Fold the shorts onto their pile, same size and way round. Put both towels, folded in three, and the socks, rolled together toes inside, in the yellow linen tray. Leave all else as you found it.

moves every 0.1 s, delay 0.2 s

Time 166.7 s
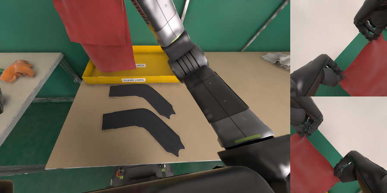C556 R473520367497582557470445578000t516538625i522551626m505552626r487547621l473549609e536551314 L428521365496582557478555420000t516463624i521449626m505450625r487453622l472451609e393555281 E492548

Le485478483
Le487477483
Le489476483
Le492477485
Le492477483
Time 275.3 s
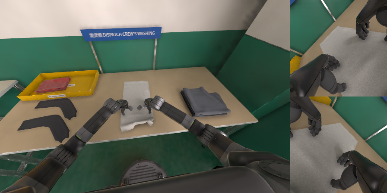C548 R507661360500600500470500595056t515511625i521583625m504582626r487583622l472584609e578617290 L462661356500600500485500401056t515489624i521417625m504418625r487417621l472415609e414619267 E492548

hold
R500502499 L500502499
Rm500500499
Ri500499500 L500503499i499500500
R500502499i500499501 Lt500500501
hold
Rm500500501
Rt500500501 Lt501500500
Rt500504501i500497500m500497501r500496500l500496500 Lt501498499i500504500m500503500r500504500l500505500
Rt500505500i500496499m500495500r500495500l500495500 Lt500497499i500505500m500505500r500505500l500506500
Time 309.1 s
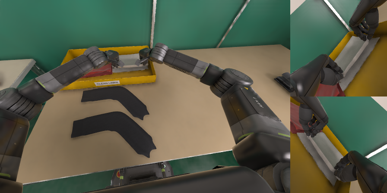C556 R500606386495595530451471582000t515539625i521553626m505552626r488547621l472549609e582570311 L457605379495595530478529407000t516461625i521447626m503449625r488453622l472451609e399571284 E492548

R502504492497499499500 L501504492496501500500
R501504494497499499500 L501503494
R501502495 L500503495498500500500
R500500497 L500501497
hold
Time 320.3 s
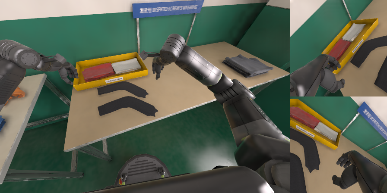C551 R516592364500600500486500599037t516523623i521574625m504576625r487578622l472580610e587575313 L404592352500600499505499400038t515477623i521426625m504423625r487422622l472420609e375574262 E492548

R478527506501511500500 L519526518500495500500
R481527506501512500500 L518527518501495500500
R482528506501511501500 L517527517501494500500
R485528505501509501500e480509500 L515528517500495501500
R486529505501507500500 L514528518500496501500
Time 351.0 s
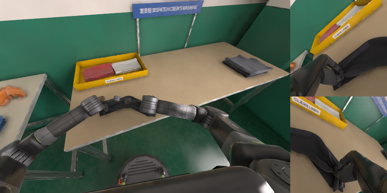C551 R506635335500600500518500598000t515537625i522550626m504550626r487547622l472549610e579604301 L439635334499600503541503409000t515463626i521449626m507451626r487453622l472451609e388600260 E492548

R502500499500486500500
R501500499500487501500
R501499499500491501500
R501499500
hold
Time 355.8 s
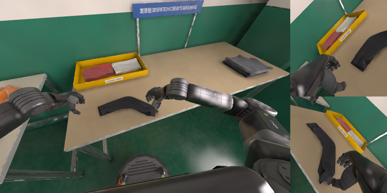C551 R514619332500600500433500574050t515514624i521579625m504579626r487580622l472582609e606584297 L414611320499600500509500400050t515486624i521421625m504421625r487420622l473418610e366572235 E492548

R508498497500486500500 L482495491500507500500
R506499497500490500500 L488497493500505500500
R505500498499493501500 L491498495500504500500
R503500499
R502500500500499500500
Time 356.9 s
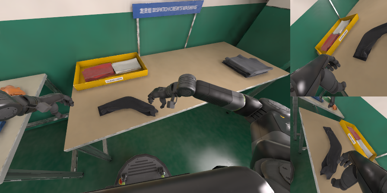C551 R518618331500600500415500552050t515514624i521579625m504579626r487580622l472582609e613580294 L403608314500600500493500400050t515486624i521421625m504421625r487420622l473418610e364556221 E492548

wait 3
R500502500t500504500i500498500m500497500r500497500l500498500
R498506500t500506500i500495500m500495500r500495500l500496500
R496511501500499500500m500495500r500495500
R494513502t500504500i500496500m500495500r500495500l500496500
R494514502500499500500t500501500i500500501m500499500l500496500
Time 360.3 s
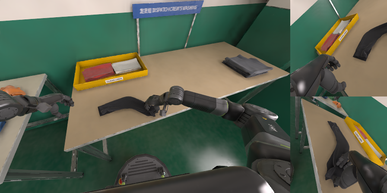C551 R512637332500600500412500548034t515522624i521571625m504572625r487573622l472574609e607589294 L403608314500600500493500400050t515486624i521421625m504421625r487420622l473418610e364556221 E492548

R501499500m500501501
hold
hold
hold
Ri500501501
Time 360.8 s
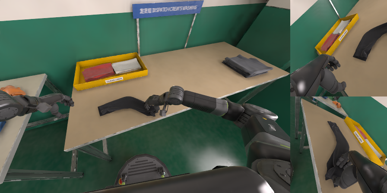C551 R512637332500600500413499548034t515522624i521571625m504572625r487573622l472574609e607589294 L403608314500600500493500400050t515486624i521421625m504421625r487420622l473418610e364556221 E492548

hold
hold
R501501500
R501502500i500502500
hold
hold
Ri500502500
R501502500m500501501
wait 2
Rt500504500i500496500m500495500r500495500l500495500
R500502501
R499502501i500495500m500495500r500495500l500495500
R499502501t500503500i500495500m500495500r500494500l500495500
R499502501i500496500m500495500l500495500
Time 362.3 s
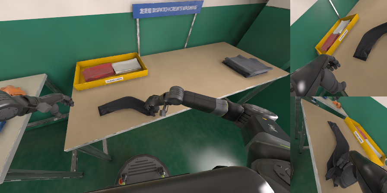C551 R512637332499600501412499548029t515525624i521569625m504568625r487569622l472571609e607589294 L403608314500600500493500400050t515486624i521421625m504421625r487420622l473418610e364556221 E492548

Rt500503500i500495500m500495500r500494500l500494500
R500503501t500503500i500496500m500495500r500494500l501494500
R500503501t500503500i500496500m500495500r500494500l501494500
R500502501t500504500i500496500m500495500r500494500l500494500
R500502501t500504500i500496500m500496500r500494500l500494500
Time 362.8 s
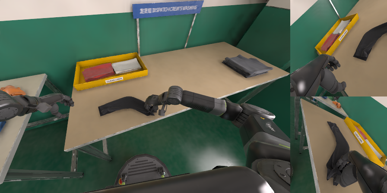C551 R511637333499600501412499548019t515528624i521562625m504561625r487561622l472563610e606589295 L403608314500600500493500400050t515486624i521421625m504421625r487420622l473418610e364556221 E492548

R500503501t500504500i500496500m500496500r500494500l500494500
R499503501t500504500i500496500m500496500r500494500l500494500
R500502501t500505500i500496500m500496500r500494500l500494500
R500502501t500506500i500496500m500496500
R500503501t500507500i500496500m500495500r500497499
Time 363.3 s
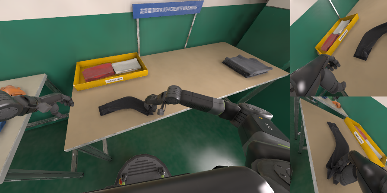C551 R510637334499600501412499548009t515532624i521556625m504555625r487552622l472553610e605590296 L403608314500600500493500400050t515486624i521421625m504421625r487420622l473418610e364556221 E492548

R499503501t500508499i500495500m500495500
R500502501t500504499i500495499m500495500
Rt500506499m500497500
Rt501519494i500493497m501496498
Rt502532488i499488495m501494496
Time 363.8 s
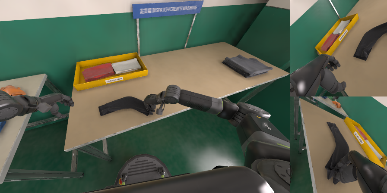C551 R509637334500600501412499548003t515533626i521552626m504551626r487547621l472549610e604590296 L403608314500600500493500400050t515486624i521421625m504421625r487420622l473418610e364556221 E492548

Rt504539482i498483492m501491495
hold
hold
R500500501498501498500
R500497501497501495500
R499494502495501491500
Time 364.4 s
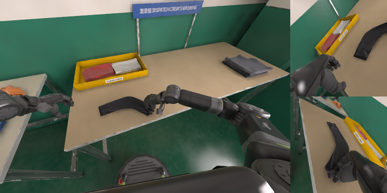C551 R509637334500600500412500548000t515536625i522551626m504550625r487547621l472549610e604590296 L403608314500600500493500400050t515486624i521421625m504421625r487420622l473418610e364556221 E492548

R498490502494500489500m501491495
R496489502493500488500
R496491502493500488500
R496493503493500487500
R496494503493500487500
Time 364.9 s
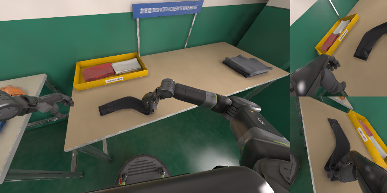C551 R508634334515599492414517549000t515537625i522551626m505550626r487547621l472549610e597587303 L403608314500600500493500400050t515486624i521421625m504421625r487420622l473418610e364556221 E492548

R494495504493500488500
R494496504493500488500
R493496504493500488500
R493497504493500487500
R493499504494500487500
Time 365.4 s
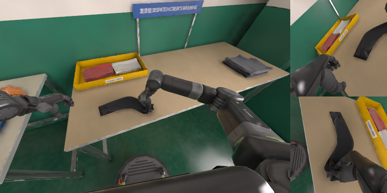C551 R506631336535591479421541545000t515537625i522551626m505550625r487547621l472549610e583583312 L403608314500600500493500400050t515486624i521421625m504421625r487420622l473418610e364556221 E492548

R493499504494500488500
R493501504493500488500
R492501504493500488500
R491502505493500488500
R491503505494500488500
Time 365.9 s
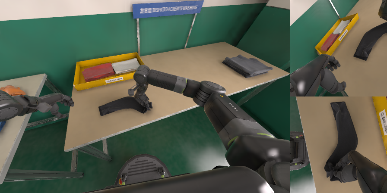C551 R503631338554578469432563539000t515537625i522551626m505550625r487547621l472549610e567580318 L403608314500600500493500400050t515486624i521421625m504421625r487420622l473418610e364556221 E492548

R492503504494500489500
R493503503495500490500
R495502503496500493500
R497502502498499495500
R499501501
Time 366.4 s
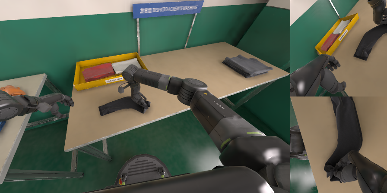C551 R499632340568561460447579530000t515537625i522551626m505550625r487547621l472549610e549577319 L403609314500600500493500400050t515486624i521421625m504421625r487420622l473418610e364556221 E492548

hold
hold
hold
R500498499502500505500t503531485i497485493m500493496r500502501l500501500
R499497500505500509500t502516493i498497497m499502498r500508501l500504500
R498497501507500513500t500498498i499509500m499511500r500512500l499514500
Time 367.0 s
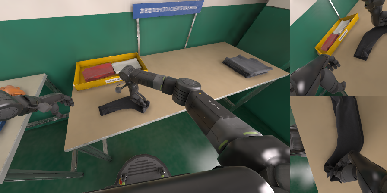C551 R498632340572557460450582529000t515537625i522551626m505550625r487547621l472549610e544577318 L403608314500600500493500400050t515486624i521421625m504421625r487420622l473418610e364556221 E492548

R496497502508501515500t499491500i497512500m499511500r500515500l500516500
R494498503508501516500t500488501i498512500m500512501r500510500
R493498503509500516500m500507500r500507500e526504498
R493499503510500517500t500497500i499503500m500503500e526505497
R494499504510500517500i500499500l500501500e527507496
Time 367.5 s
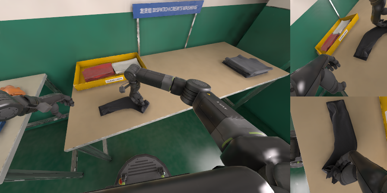C551 R495632342557576467434565537015t515532624i522562625m504562625r487562622l472565610e556579318 L403608314500600500493500400050t515486624i521421625m504421625r487420622l473418610e364556221 E492548

R495500503509500517500m500499500
R496500502508500515500
R498499501505500510500
hold
R500499500
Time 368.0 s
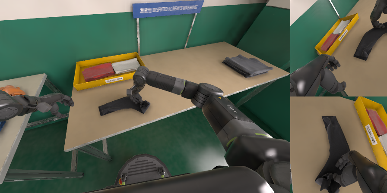C551 R491633344533593481419537546020t515529624i521564625m504565625r487565622l472567610e568583316 L403608314500600500493500400050t515486624i521421625m504421625r487420622l473418610e364556220 E492548

hold
hold
R500494500501500502500t500494500i500506500m500506500r500506500l500506500
R499489500503500504500t500493500i500508500m500508500r500507500l500508500
R498484500504500506500
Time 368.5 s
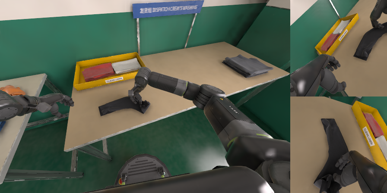C551 R490633344529594483418534546020t515529624i521564625m504564625r487565622l472567610e570583316 L403608314500600500493500400050t515486624i521421625m504421625r487420622l473418610e364556220 E492548

R500482500505500508500i500503500m500503500
R503482498506500510500
R507484495507500512500
R513487492507500514500
R518490489508500514500
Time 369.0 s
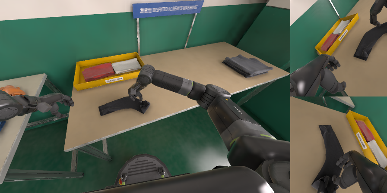C551 R489626345518598490415521548035t515522624i521572625m504572625r487572622l472574610e575583315 L403608314500600500493500400050t515486624i521421625m504421625r487420622l473418610e364556220 E492548

R521494488508500514500
R521497487507500513500
R523500487506500512500
R523502487506500511500
R520503489505500510500
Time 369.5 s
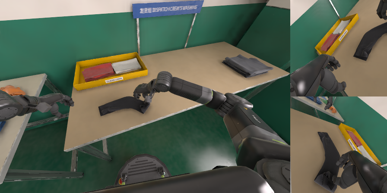C551 R496622341495600504413493549035t515522624i521572625m504572625r487572622l472575610e594587305 L403608314500600500493500400050t515486624i521421625m504421625r487420622l473418610e364556221 E492548

R516505491505500510500
R509509495504500508500
R504515498503500505500
R501519500502500503500
R500521500501500503500
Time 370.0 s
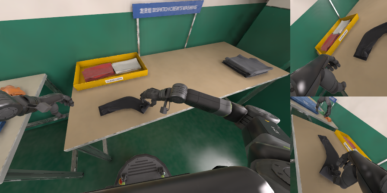C551 R504624336477597513416474548035t515522624i521572625m504572625r487572622l472575610e609590292 L403608314500600500493500400050t515486624i521421625m504421625r487420622l473418610e363556221 E492548

R499519501
R498516501
R498511502
R498507502
R499503501
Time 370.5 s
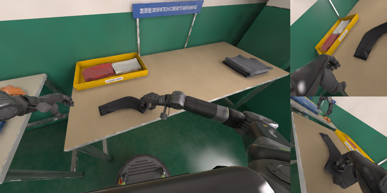C551 R503633336474595515417470547035t515522624i521572625m504572625r487572622l472575610e609594288 L403608314500600500493500400050t515486624i521421625m504421625r487420622l473418610e364556221 E492548

hold
hold
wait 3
R500500501501500501500t500503500i500496500m500497500r500497500l500498500
Rt500505500i500495500m500495500r500495500l500496500e500498501
R499500501i500495500r500495500
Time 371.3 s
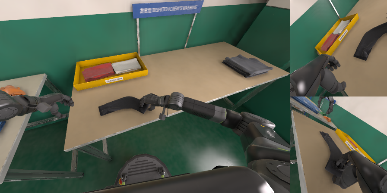C551 R503635337474595515417470547035t515522624i521572625m504572625r487572622l472575610e608596288 L403608314500600500493500400050t515486624i521421625m504421625r487420622l473418610e364556221 E492548

Rt500504500i500495500m500495500r500495500l501495500
R499500500t500503500i500495500m500495500r500495500l501495500
R499500501t500503500i500494500m500495500r500495500l500495500
Rt500503500i500494500m500495500r500495500l500494500
Rt500503500i500494500m500495500r500495500l500494500
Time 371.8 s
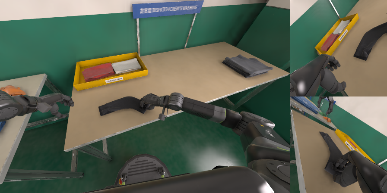C551 R502636337473595516417469547022t515528624i521565626m504565625r487565622l473568610e608595288 L403608314500600500493500400050t515486624i521421625m504421625r487420622l473418610e364556221 E492548

Rt500504500i500493499m500495500r500495500l500494500
Rt500504500i500493499m500495500r500495500l500494500
Rt500504500i500493500m500495500r500495500l500494500
Rt500505500i500495500m500494500r500495500l500494499
Rt500505500i500493499m500494499r500495500l500494499
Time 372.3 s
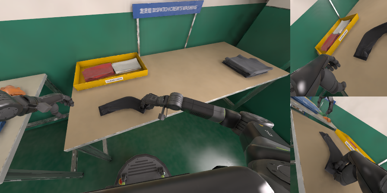C551 R502636337473595516417469547011t515532624i521557625m504558626r487557622l472559610e607595289 L403608314500600500493500400050t515486624i521421625m504421625r487420622l473418610e364556221 E492548

Rt500506500i500492498m500494499r500494500l500494500
Rt500508499m500493499r500494500
Rt500504499l501497500
Rt501512497i499494498m500496498
Rt502525491i498487495m501493496
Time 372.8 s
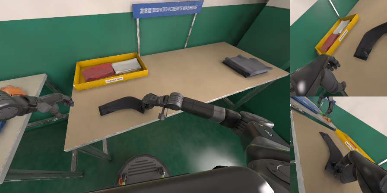C551 R502636337473595516417468547004t515533626i522551626m504552626r487549622l472550610e607595289 L403608314500600500493500400050t515486624i521421625m504421625r487420622l473418610e364556221 E492548

Rt504537484i497482491m501491494
Rt504538482i497480490m501490494
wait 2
Ri497479490
hold
R501499500499500498500
R500496501497500495500
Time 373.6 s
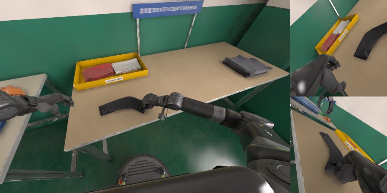C551 R502636337473595516417469547000t516537625i522552626m503552626r487547622l473549609e607595289 L403608314500600500493500400050t515486624i521421625m504421625r487420622l473418610e364556221 E492548

R498492502495500491500
R496490503493500488500
R495489503492500486500
R495490503492500486500
R495492503492500486500
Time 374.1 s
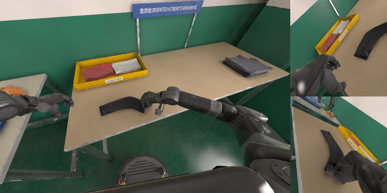C551 R501633338486599508414484549000t516537625i522552626m503551626r487547622l473549609e603593294 L403608314500600500493500400050t515486624i521421625m504421625r487420622l473418610e364556221 E492548

R494493504492500485500
R494494504492500485500
R493494504492500486500
R492495505492500486500
R491495505492500486500
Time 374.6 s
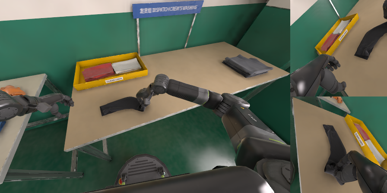C551 R499630339512599494414513549000t516538625i522552626m503551625r487547622l473549609e591588307 L403608314500600500493500400050t515486624i521421625m504421625r487420622l473418610e364556221 E492548

R491496505492500486500
R491497505492500486500
R491499505492500486500
R491500506492500486500
R491501506492500486500
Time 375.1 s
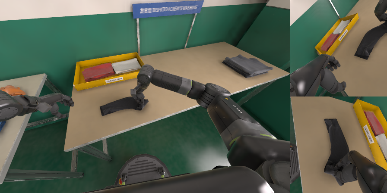C551 R495628341536591480421541545000t516538625i522551626m503551625r487547622l473549609e573582315 L403608314500600500493500400050t515486624i521421625m504421625r487420622l473418610e364556221 E492548

R490502505493500486500
R489503506493500486500
R489504506492499486500
R490503506493499487500
R491504504494500488500e456488495
